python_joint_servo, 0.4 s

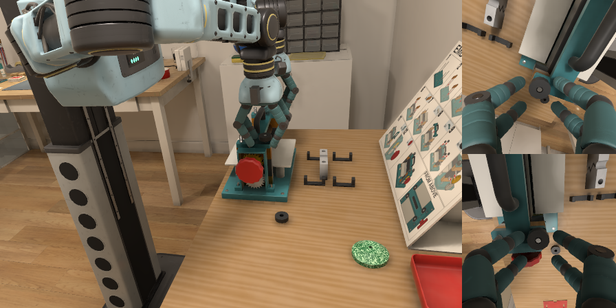R joints 105 37 -109 112 -83 77 -104, 420 -104 944, 0 0 -100, 100 -6 0, 34, tips 18 -25 131, 19 25 131, -19 25 131, -19 -24 131. L joints 84 37 -87 112 -94 91 -83, 417 91 945, 0 0 -100, -93 -38 0, 34, tips 19 25 131, 19 -25 131, -19 -25 131, -19 24 131. Torso joints 693. Base. Camera 546 -757 1257, -26 85 -46, 96 24 -10
right.servo_j([1.827, 0.640, -1.897, 1.957, -1.449, 1.336, -1.812])
right.gripper.move(0.034)
right.move_thumb(0.018, -0.025, 0.131)
right.move_index(0.019, 0.025, 0.131)
right.move_middle(-0.019, 0.025, 0.131)
right.move_ring(-0.019, -0.024, 0.131)
left.servo_j([1.472, 0.642, -1.513, 1.948, -1.649, 1.594, -1.451])
left.gripper.move(0.034)
left.move_thumb(0.019, 0.025, 0.131)
left.move_index(0.019, -0.025, 0.131)
left.move_middle(-0.019, -0.025, 0.131)
left.move_ring(-0.019, 0.024, 0.131)
torso.move(0.693)
base.move(0.000, 0.000, 0.000)

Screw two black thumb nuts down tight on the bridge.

right.servo_j([1.796, 0.611, -1.864, 1.889, -1.453, 1.360, -2.867])
right.gripper.move(0.028)
right.move_thumb(0.019, -0.020, 0.131)
right.move_index(0.019, 0.019, 0.131)
right.move_middle(-0.019, 0.020, 0.131)
right.move_ring(-0.019, -0.020, 0.131)
left.servo_j([1.444, 0.629, -1.484, 1.986, -1.658, 1.617, -0.384])
left.gripper.move(0.028)
left.move_thumb(0.019, 0.020, 0.131)
left.move_index(0.019, -0.019, 0.131)
left.move_middle(-0.019, -0.020, 0.131)
left.move_ring(-0.019, 0.019, 0.131)
torso.move(0.692)
